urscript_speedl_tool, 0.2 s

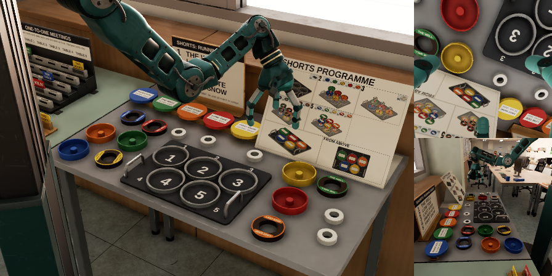R 166 735 1282, 0 100 0, -76 0 65, 118, tips 0 -68 152, 58 34 153, -58 34 152. Base. Camera 954, -1 53 85, 100 2 0

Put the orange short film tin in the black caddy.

speedl(in_tool([0.000, 0.003, 0.000, 0.00, 0.00, 0.00]), a=5)
rq_move(51)
set_thumb([0.000, 0.000, 0.000])
set_index([0.000, 0.000, 0.000])
set_middle([0.000, 0.000, 0.000])
set_base([0.000, 0.000, 0.62])
